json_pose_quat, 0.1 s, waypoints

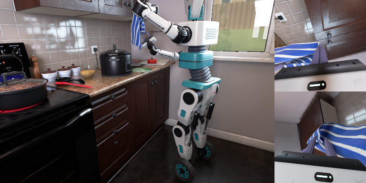R 579 63 1265, 73 -19 66, 65 50 -57, 36. L 596 110 1438, 98 -18 9, -10 -7 99, 2. Base. Camera -672 1284 1226, 71 -64 -31, -67 -74 -3
{"right": {"position": [0.579, 0.063, 1.265], "rotation": [0.772, -0.124, 0.392, -0.485], "gripper": 0.036}, "left": {"position": [0.596, 0.110, 1.438], "rotation": [0.545, 0.537, 0.410, 0.496], "gripper": 0.002}, "base": [0.000, 0.000, 0.000]}

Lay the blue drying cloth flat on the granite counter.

{"right": {"position": [0.580, 0.063, 1.266], "rotation": [0.771, -0.123, 0.393, -0.486]}, "left": {"position": [0.595, 0.110, 1.438], "rotation": [0.546, 0.537, 0.410, 0.496], "gripper": 0.000}}
